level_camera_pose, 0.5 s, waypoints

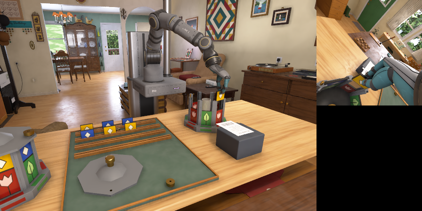R 270 201 782, -1 100 2, 45 2 -89, 0, tips 13 31 104, 18 42 105, 3 45 104. Base. Camera 381, -1 32 95, 100 2 0
R567550446499600502545502411000t500500500i500500500m500500500 B500500500

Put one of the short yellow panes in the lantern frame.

R567552446499600501545502411000t503514495i499494497m500497498
